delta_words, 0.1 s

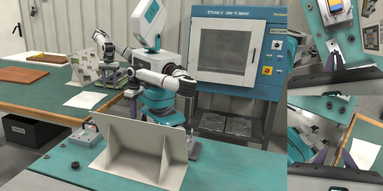R -219 556 1568, 0 100 0, -98 0 19, 57. L -46 613 1235, 0 100 0, -46 0 -89, 9. Base. Camera 1622, 1 37 93, 100 -1 0

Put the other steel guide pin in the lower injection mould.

R right 0 L right 24 up 33 near 27 tipaway 0 close 9 B500500500
